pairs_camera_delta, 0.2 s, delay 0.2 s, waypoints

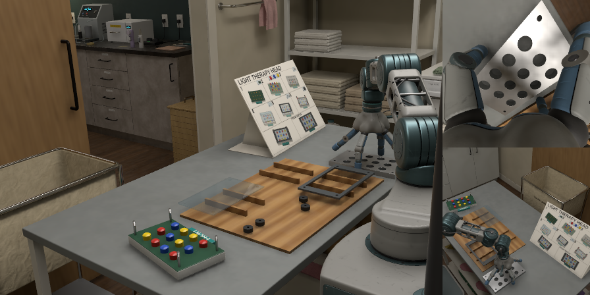R 479 35 1725, 5 95 31, -64 27 -72, 146, tips 0 -83 158, 124 0 138, 0 82 158, -124 0 138. Base. Camera 634, -5 -95 -32

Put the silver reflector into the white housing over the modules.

position x=+0 y=+8 z=+3 rotation rx=+0.4 ry=-0.3 rz=-0.3 grip=+1 thumb thumb_x=+0 thumb_y=+0 thumb_z=+0 index index_x=+0 index_y=+0 index_z=+0 middle middle_x=+0 middle_y=+0 middle_z=+0 ring ring_x=+0 ring_y=+0 ring_z=+0 | base forward=+0 left=+0 turn_left=+0.0
